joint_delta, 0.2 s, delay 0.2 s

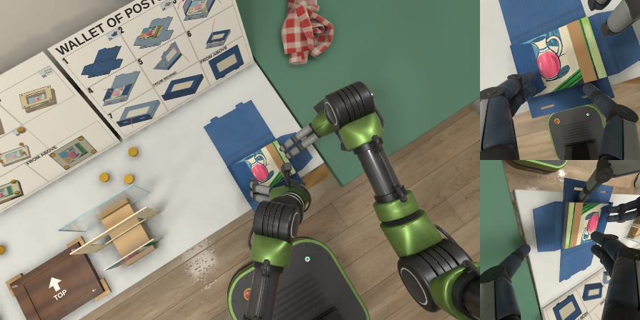R joints 6 4 94 -7 -90 -102, 501 -204 57, 3 52 -85, -14 85 52, 94, tips 0 -56 146, 12 54 147, -12 56 147. L joints -42 0 91 22 -63 93, 444 -90 29, 47 2 -88, -36 -91 -22, 74, tips 0 45 146, 12 -46 147, -12 -46 147. Torso joints 705. Base. Camera 386 35 944, 17 -9 -98, -50 -87 0

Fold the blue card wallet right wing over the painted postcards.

R554520447621449506499t500500500i500501500m500499500 L496504483486505507510t500509500i500500500m500498499 B500500500
